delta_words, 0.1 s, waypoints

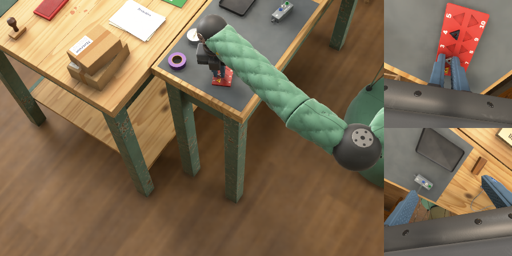R 115 1094 1261, 0 100 0, -18 0 98, 110. L -3 1341 903, 7 100 -1, 98 -7 -17, 12. Camera 1361, -6 88 47, 100 7 0

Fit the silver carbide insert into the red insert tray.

R away 1 tipaway 0 L left 2 down 1 tipleft 1 close 12
